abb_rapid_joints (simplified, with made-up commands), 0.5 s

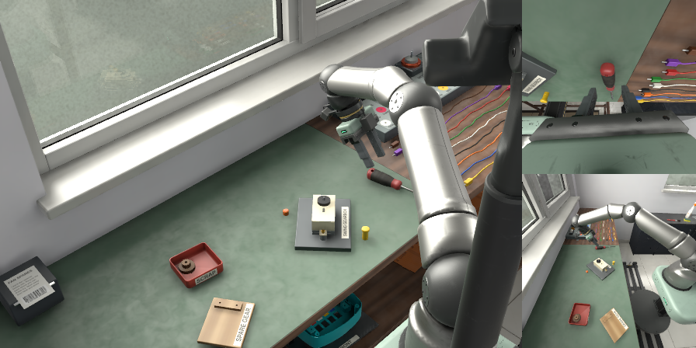R joints 43 68 30 52 -45 97 -26, 524 -375 70, -54 -10 -84, 19 -98 -1, 46. Torso joints 405. Base. Camera -283 645 1026, 62 -49 -61, -66 -75 -6
MoveAbsJ [42.7,68.0,30.5,51.6,-45.5,96.7,-26.0], v10, fine, tool0;
g_MoveTo 45.7;
Set_torso [405.4];
Set_base [0.0,0.0,0.0];

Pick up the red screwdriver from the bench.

MoveAbsJ [42.6,68.4,30.1,51.6,-45.9,96.0,-26.4], v20, fine, tool0;
